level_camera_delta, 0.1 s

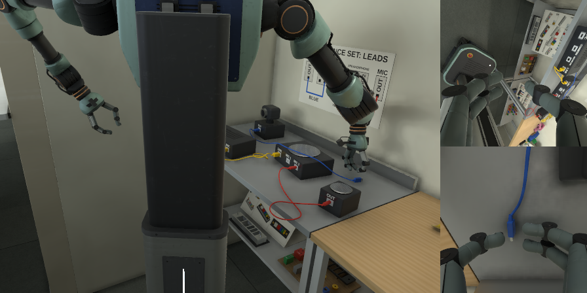R 541 568 1137, 5 97 -22, -22 23 95, 21, tips 0 -19 129, 12 18 131, -12 18 131. L -398 431 1190, 57 81 11, 64 -52 56, 30, tips 0 24 146, 12 -23 147, -12 -23 147. Base. Camera 608, 1 39 92, 100 -3 0

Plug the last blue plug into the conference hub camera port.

R500498499496500500501t500500500i500500500m500501500 L500500499500500500501t500500500i500500500m500500500 B500500500
